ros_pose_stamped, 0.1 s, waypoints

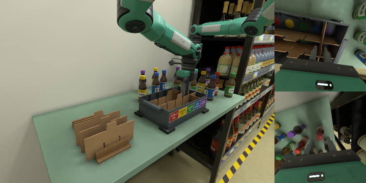R 696 -559 191, 1 0 -100, 0 -100 0, 44. L 460 -202 85, -1 0 -100, 8 -100 0, 22. Base. Camera 7 407 353, 77 -53 -35, -56 -83 2
right_pose: {position: {x: 0.6958, y: -0.5588, z: 0.1914}, orientation: {x: -1.000, y: 0.000, z: -0.003, w: 0.002}}
right_gripper: {position: 0.0440}
left_pose: {position: {x: 0.4602, y: -0.2020, z: 0.0855}, orientation: {x: 0.999, y: 0.038, z: -0.003, w: 0.001}}
left_gripper: {position: 0.0222}
base: {forward: 0.0000, left: 0.0000, turn_left: 0.000}

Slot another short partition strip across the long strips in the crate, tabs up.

right_pose: {position: {x: 0.6953, y: -0.5588, z: 0.1912}, orientation: {x: -1.000, y: 0.000, z: 0.001, w: 0.001}}
left_pose: {position: {x: 0.4610, y: -0.1982, z: 0.1256}, orientation: {x: 0.999, y: 0.041, z: 0.001, w: -0.002}}
base: {forward: -0.0004, left: 0.0002, turn_left: 0.000}
